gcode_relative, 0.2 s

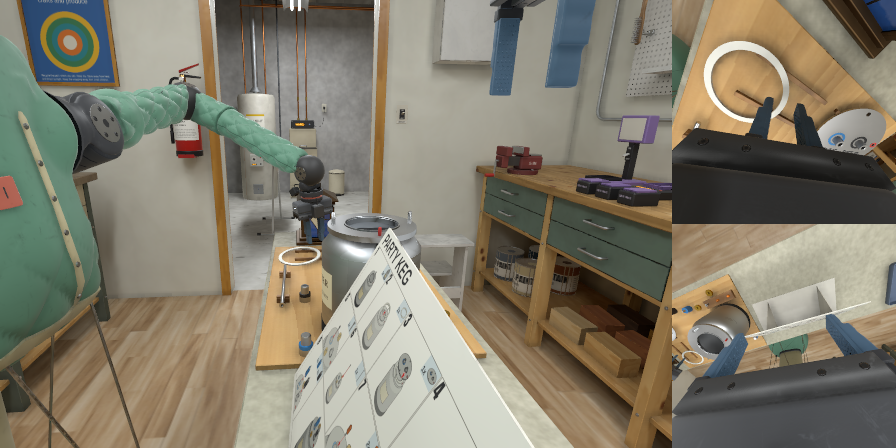R 766 -121 1223, 0 0 -100, 0 -100 0, 110. L 513 602 830, 7 7 -99, 86 50 10, 30. Base. Camera 598 -499 1189, -2 96 -27, 100 2 1

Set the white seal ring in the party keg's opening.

T2 G91 G1 X0.0 Y-0.8 Z-1.6 A0.3 B-0.3 C-0.2 S27.0
